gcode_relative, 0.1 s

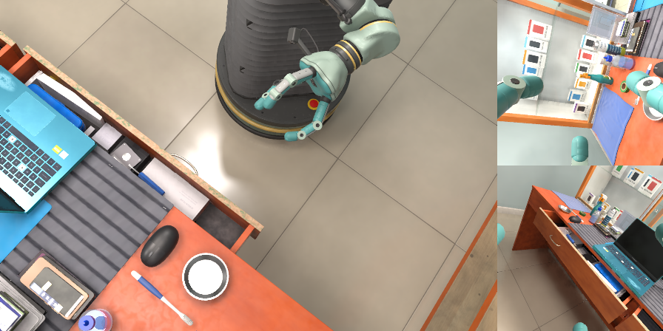R 452 -125 401, 2 99 -12, 100 -2 -2, 142, tips 0 -82 147, 71 41 147, -71 41 147. L 267 605 521, 84 51 -20, 26 -70 -67, 83, tips 0 55 147, 40 -23 147, -40 -23 147. Camera 437 941 1321, -13 -29 -95, -99 14 9

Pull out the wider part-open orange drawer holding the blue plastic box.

T2 G91 G1 X7.7 Y-2.8 Z-10.8 A2.6 B2.5 C-1.5 S64.6
T2 M100 (thumb) 0.0 -2.8 0.0
T2 M100 (index) -3.3 1.6 0.0
T2 M100 (middle) 2.8 1.6 0.0
